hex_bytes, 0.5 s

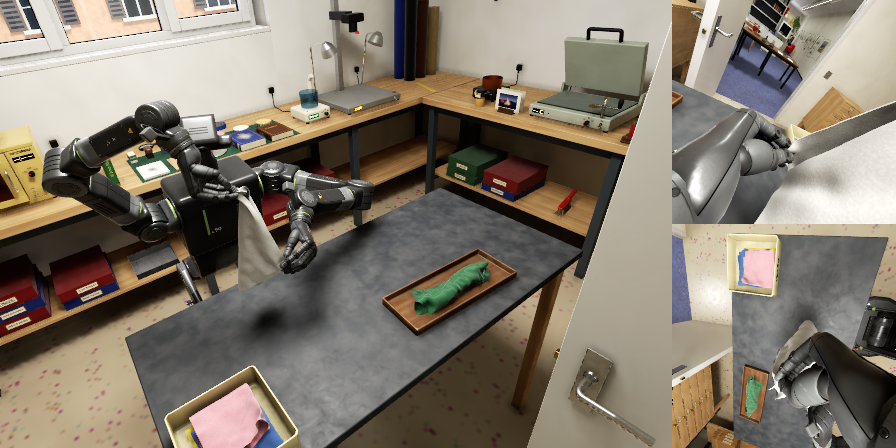R -261 407 787, 92 38 -7, -38 89 -26, 0, tips 11 46 121, 19 52 125, 3 56 127, -13 47 122, -27 49 110. L -179 616 787, -59 31 -74, -78 1 62, 0, tips 16 -46 125, 23 -54 127, 3 -45 124, -12 -47 122, -28 -49 109. Base. Camera 823, -4 54 84, 100 8 0

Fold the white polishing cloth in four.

7A788C7C88B3482628FFF7FE80D7FD8008008008008008008008008008008008007A984269B7D365A852FF9800800800800800800800800800800800800800800800800800800
